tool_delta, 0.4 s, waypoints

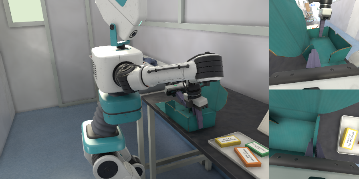R 292 549 1006, 19 98 7, 36 0 -93, 8. L 276 529 1217, 33 41 -85, -93 0 -36, 0. Base. Camera 575, -2 32 95, 100 5 0

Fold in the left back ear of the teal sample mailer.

R500499500500500499492 L493513485500500500501 B500500500
